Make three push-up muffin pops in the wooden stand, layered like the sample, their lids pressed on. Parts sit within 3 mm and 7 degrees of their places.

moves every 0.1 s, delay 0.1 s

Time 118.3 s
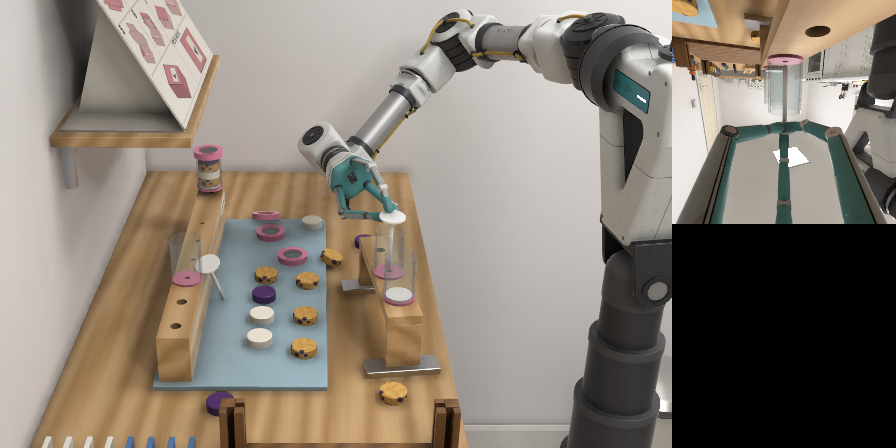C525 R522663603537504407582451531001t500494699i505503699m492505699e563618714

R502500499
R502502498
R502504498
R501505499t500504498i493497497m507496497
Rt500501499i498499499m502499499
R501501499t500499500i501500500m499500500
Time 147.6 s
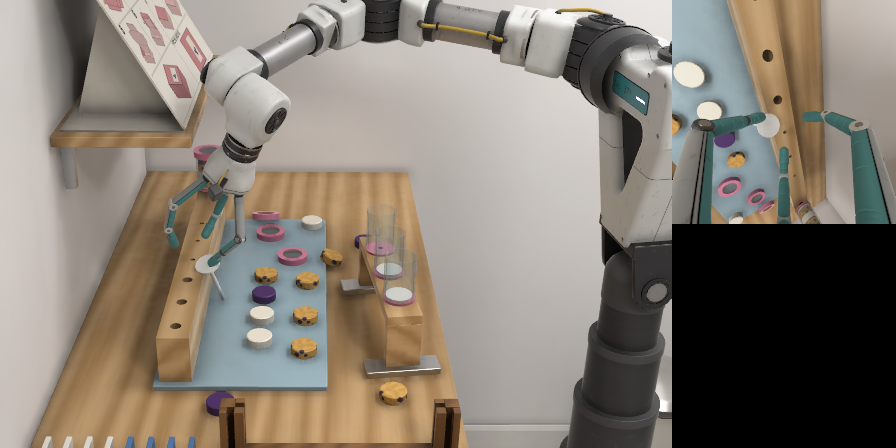C525 R443680607462590518434459563064t500461700i534519699m467519700e519592665

R502502500499501500500
R502506500
R502513500
R502517500499500499500
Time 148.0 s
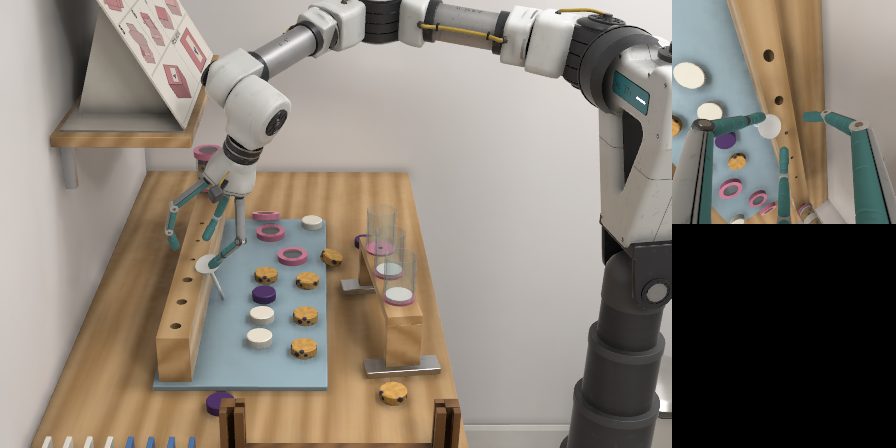C525 R443681607462591518435460564064t500461700i534519699m467519700e519593666

R502517499
R502514499
hold
hold
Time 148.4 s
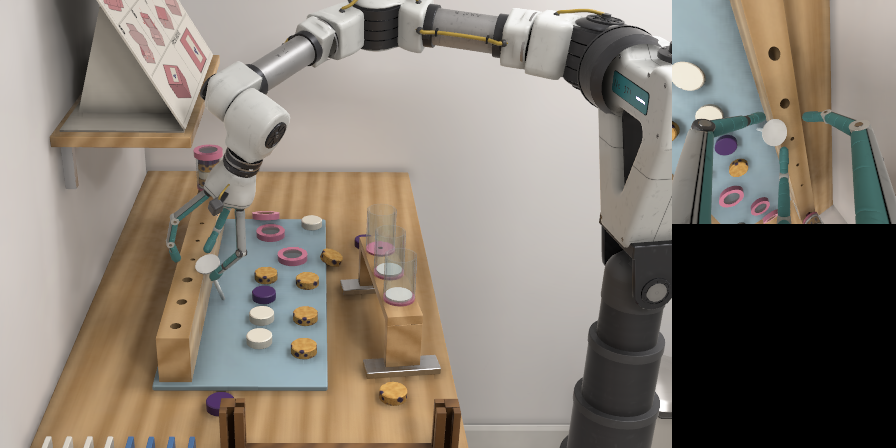C525 R443687607463591517434461564064t500461700i534519699m467519700e519596665

hold
Rt500503500i498499500m502498500
Rt500509500i493496500m507496500
Rt500501500i498499500m502499500
Rt500505499i494496499m506497499
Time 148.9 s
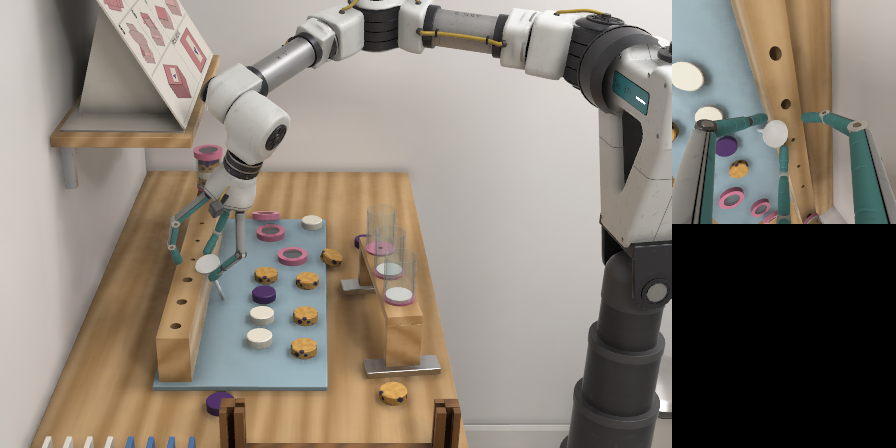C525 R443687607463591517434461564055t500467700i530517700m471517700e519596665

Rt500503500i498499500m502499500
Rt500505500i496498500m504498500
Rt500504500i496498500m503498500
Rt500502500i498499500
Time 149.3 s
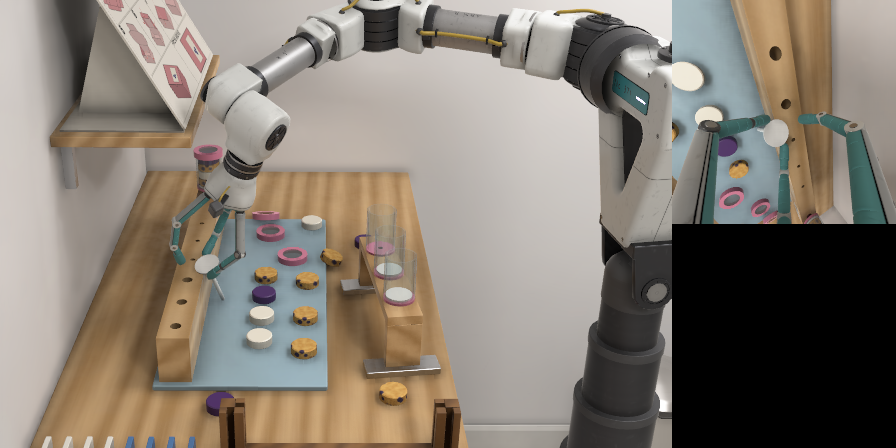C525 R443687607463591517434461564049t500470700i527515699m473516700e519596665

Rt500504499i496498499m505496499
hold
Rt500505499i496498499m506495499
hold
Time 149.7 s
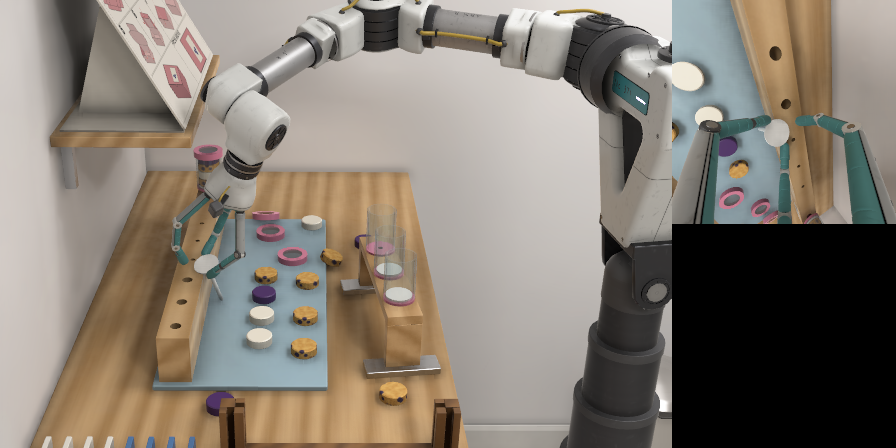C525 R443687607463591517434461564044t500471699i522513698m475516700e519596665

hold
Rm504494498
hold
R501498499
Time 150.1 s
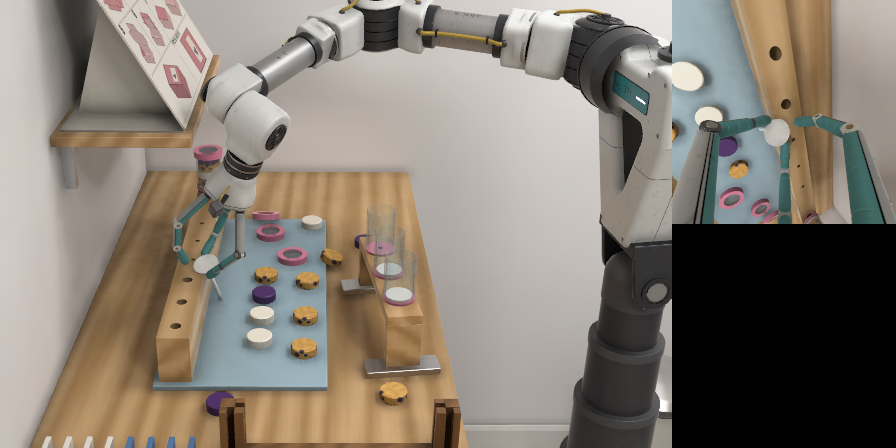C525 R443687607463591517434461564042t500471699i521512698m476516699e519596665

R501495499
R502493499500500501500
R503491499
R505491500500499501500
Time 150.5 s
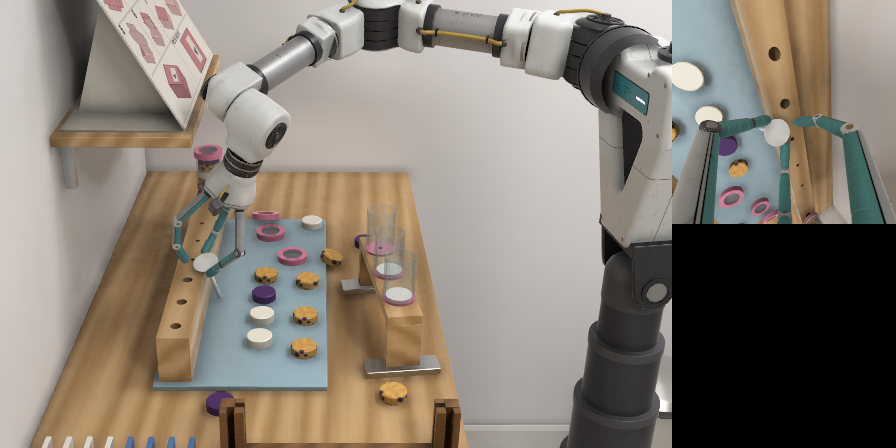C525 R443686607462591517435461565042t500471699i521512698m475516699e519596665

R507492501500498501500
R510492502500497502500
R514491504499496503500m503493499
R522484506498494502500
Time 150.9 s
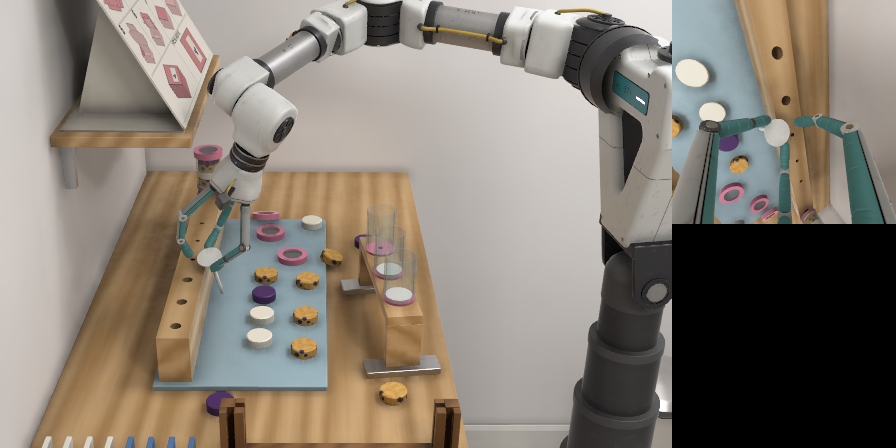C525 R445684608460590516434460563042t500471699i521512698m475516699e520594668

R534474509497491500500
R544463511496490496500
R550456512496491491500e526482539
R552453510497495486500e523481531
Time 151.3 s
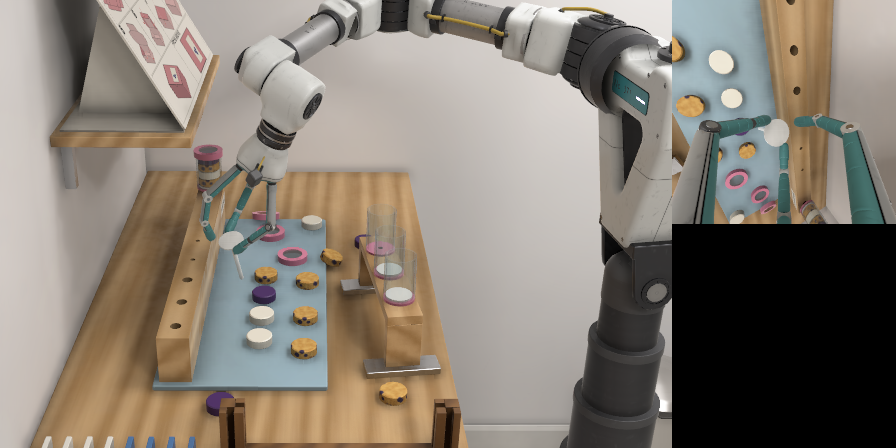C525 R456675610460591509428462558043t500471699i521512698m474515699e526591679

R551452507498499482500e517481520
R551451503499504480500e510482509
R550450501500510479500e505481501
R551450498502515480500
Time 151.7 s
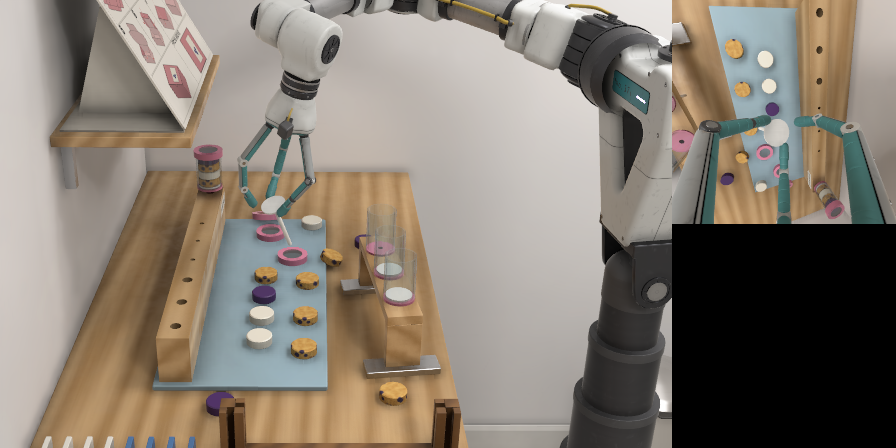C525 R474660613477597506422478558043t500471699i521512698m474515699e532584687

R552451496504521482500
R553454494506527485500
R553458492509533490500
R551464491510536496500
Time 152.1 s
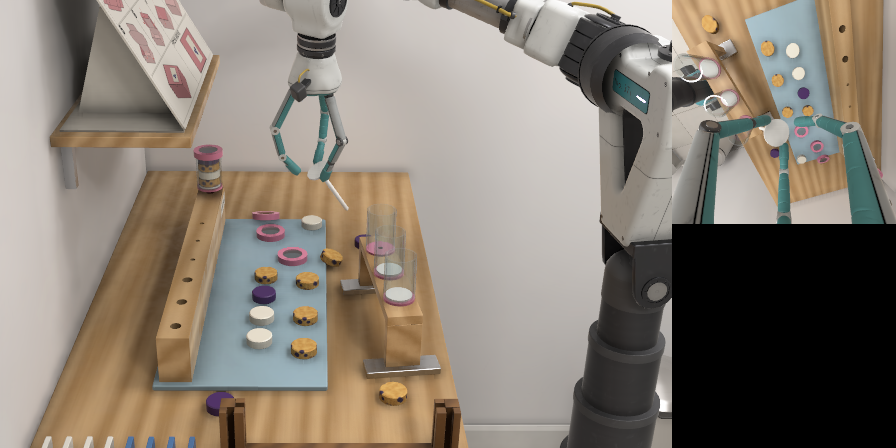C525 R493644613499599512435490576043t500471699i521512698m474515699e532577684

R547472491512538502500e503468485
R543480493512537508500e507463486
R538487495512537513500e509463487
R533493497512535518500
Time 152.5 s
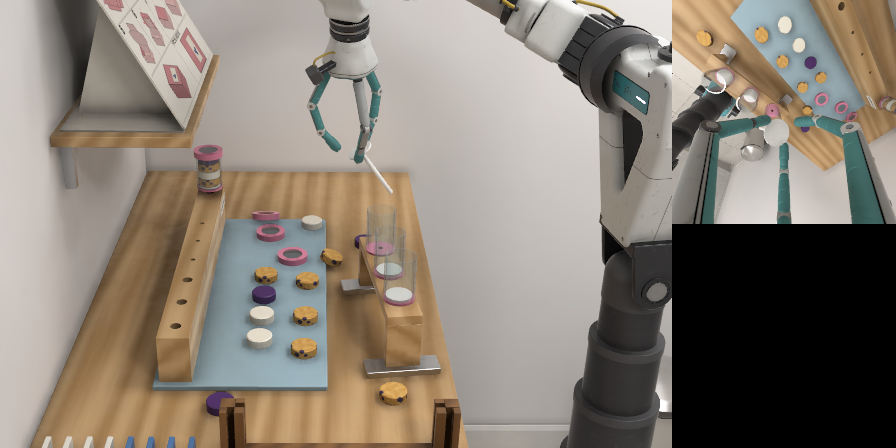C525 R507636611504597523468480592043t500471699i521512698m474515699e533567678

R528499500511533522500
R524504505511530526500
R521508511509527529500
R517510516508524530500
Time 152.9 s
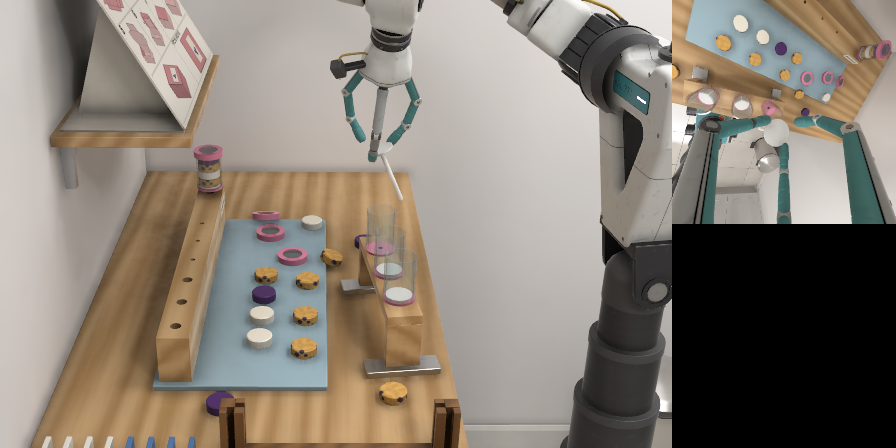C525 R517635613490592538516464592043t500471699i521512698m474515699e534557673

R514512520506520529500
R510510520505516524500e505488495
R507507516503511517500
R504503509501506510500
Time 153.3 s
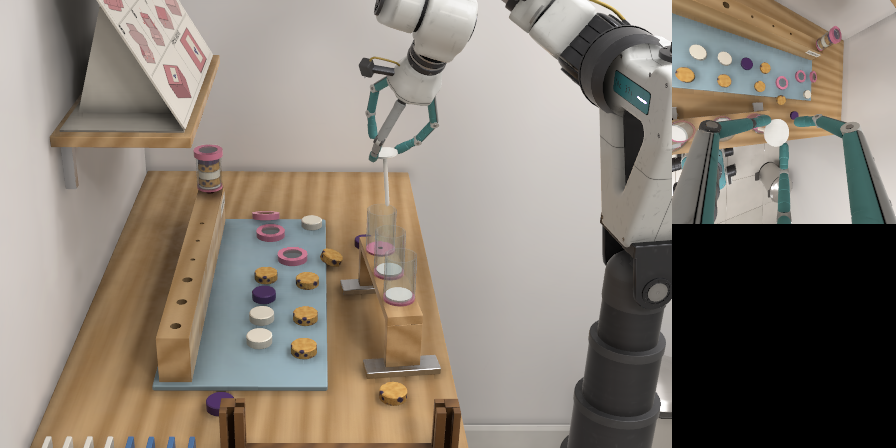C525 R519638620472583548547468582043t500471699i521512698m474515699e536552669

hold
R501500501
hold
hold
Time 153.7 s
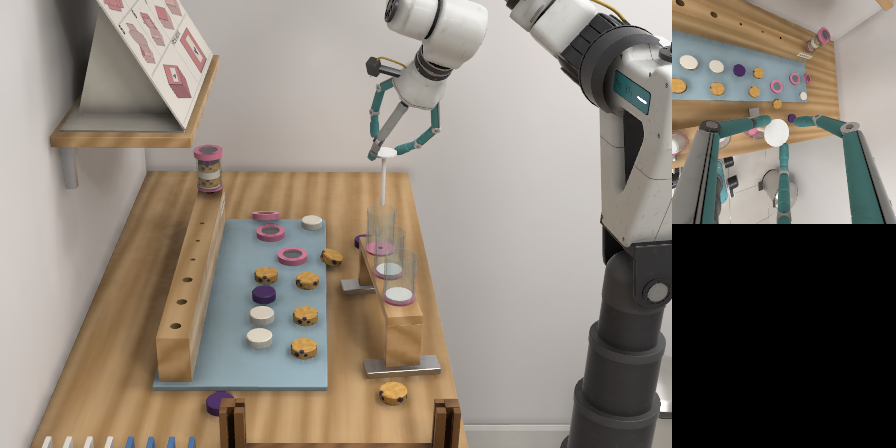C525 R520639622468581550552471580043t500471699i521512698m474515699e537550669

hold
R502504499501500500500
R502511500
R502523500502500500500
R501532500
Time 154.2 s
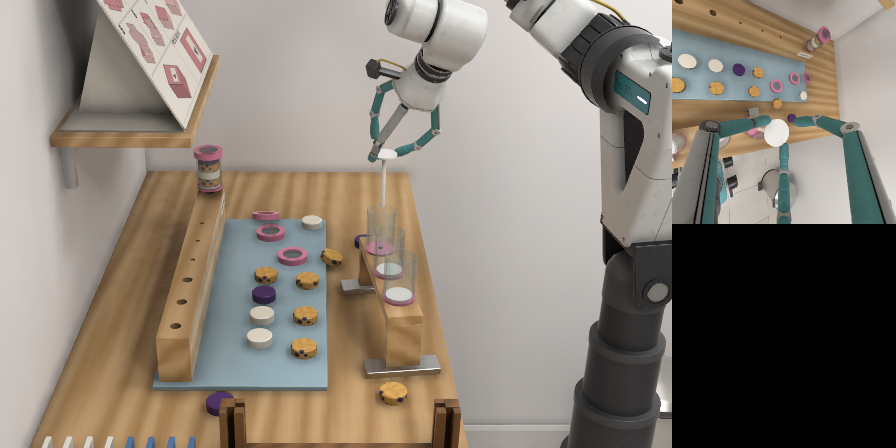C525 R520641622469581550552470580043t500471699i521512698m474515699e536551668

R501539500
R501539499
R502532499m505495499e488515493
R502522499
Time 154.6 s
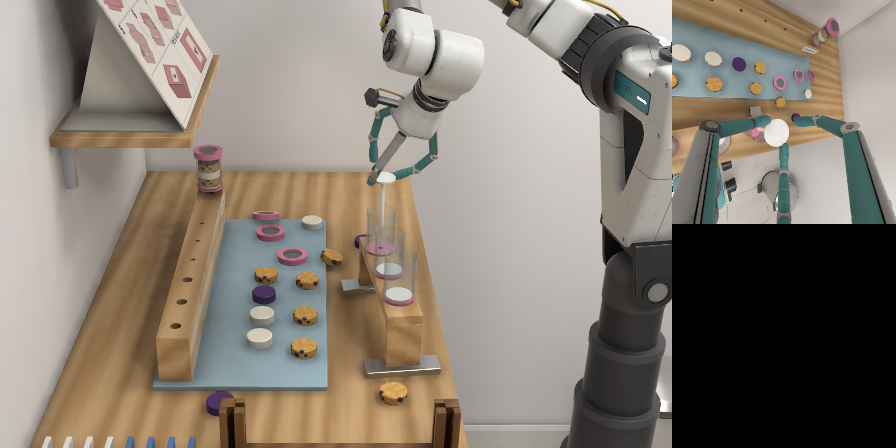C525 R520653623469580551552469580043t500471699i521512698m474515699e530557664

R502512499
hold
hold
hold
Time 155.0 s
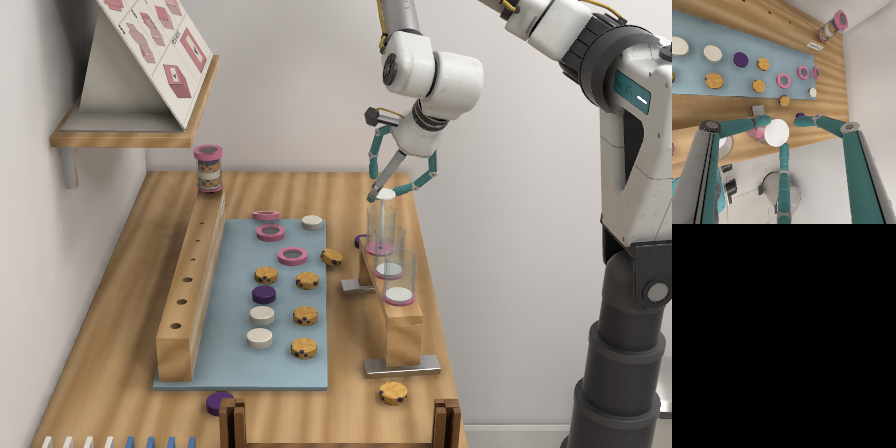C525 R520659623469580551552469580043t500471699i521512698m474515700e528559662

hold
R501500498
R500501498
R500501497
R500501497
R500503497
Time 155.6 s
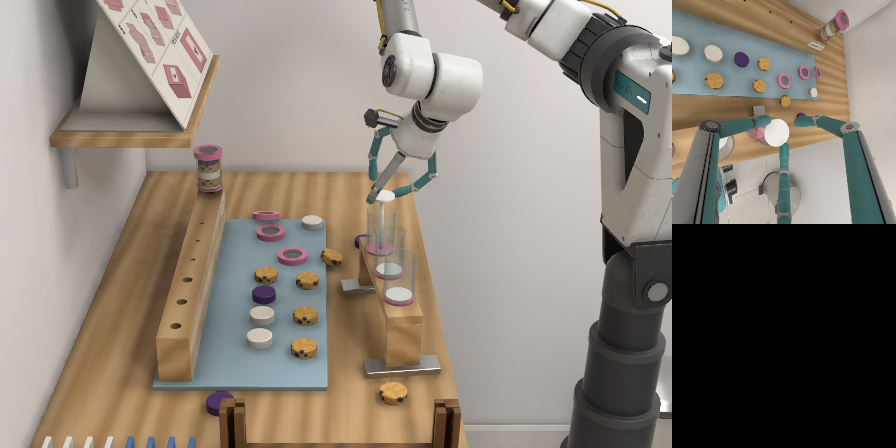C525 R520659622469580551552469580043t500471699i521512698m474515700e528560662

R501504498t500503499m504496499
Rt500501500m501499500
Rt500499500m499500500
Rt500499500i501501500m499500500
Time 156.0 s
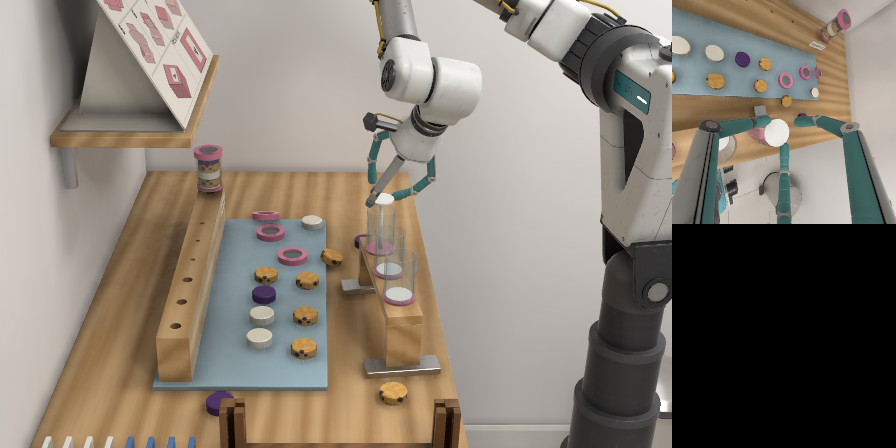C525 R519661622469580551552469580043t500471699i521512698m475516700e527561661

Rt500498500i502501500m498501500
R501500499t500497500i503502500m497501500
Rt500494500i507504500m495502500
Rt500494500i509505501m495502500
Ri508504501
hold
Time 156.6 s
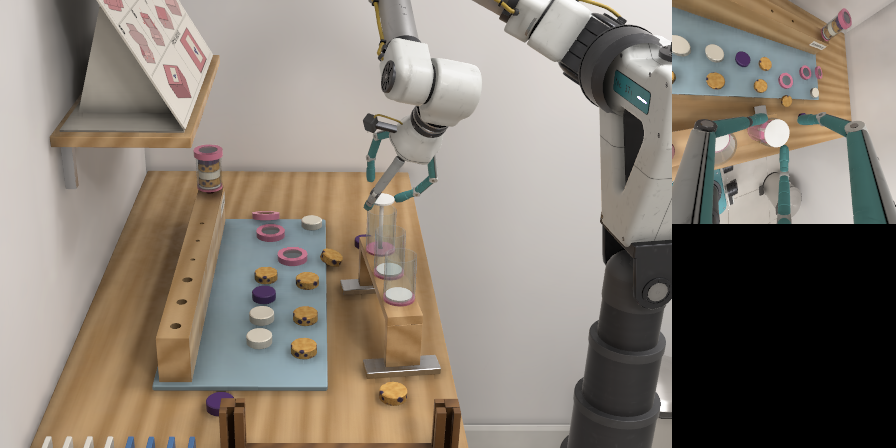C525 R519661622469580551552469580057t500464699i528516698m469518700e527561661

hold
hold
R502493499t500505500i495497500m505497500
R502487499499500500500t500511500i491495500m510494500
R501484500495500497500t500512500i490494500m511494500
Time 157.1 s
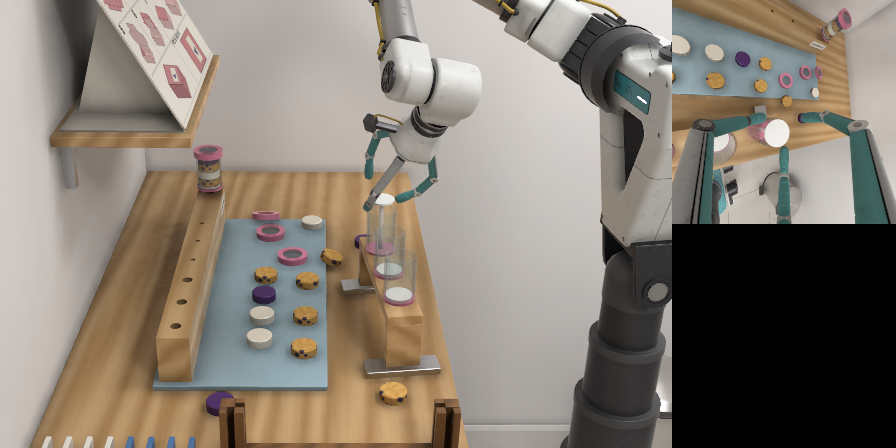C525 R519661622469580551552469580060t500463699i531518699m469518700e527561661

R500486501490500494500t500512500i490494500m511493500
R500488501486500491500t500502500i499500500m502499499
R500490502483500490500t500512497i486492496m515491495
R500493500482500489500t500502500i499499500m502499500
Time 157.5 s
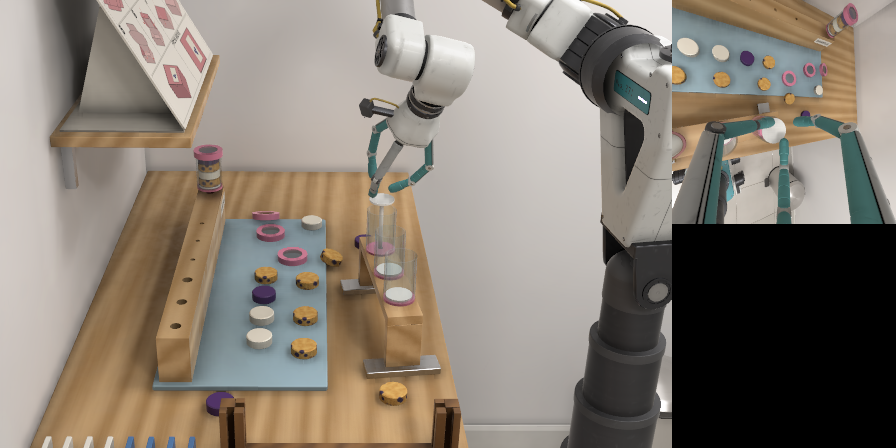C525 R520657622474586544550474582032t500477699i520511699m481511700e532560672

R501497500481500489500t500503501i498499501m502499501
R501501500481500488500t500504499i494496499m506497499
R500503500481500489500t500523491i471483487m529483487
R500504501483500489500t500502500i498499500m502499500
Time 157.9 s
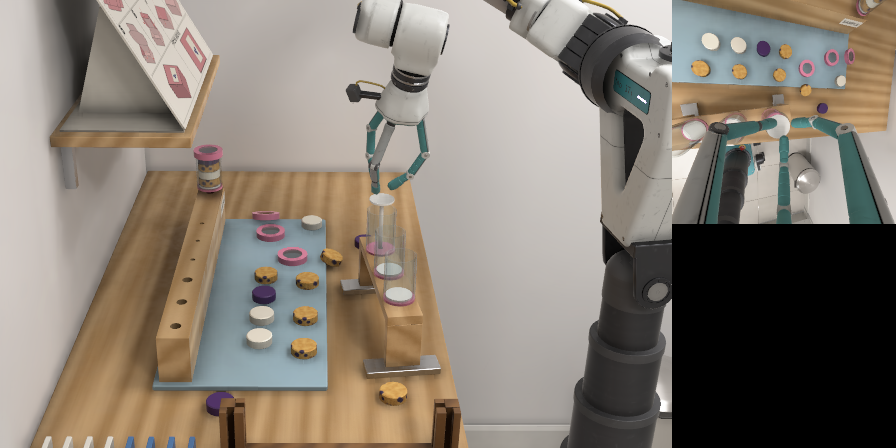C525 R520656621486596524547486587021t500482699i515509699m486508699e540567689

R499505501484500490500t500493503i509506504m489506504e525524534
R500504501488500492500t500491504e520518525
R500503500491500495500e515514517
R501501499
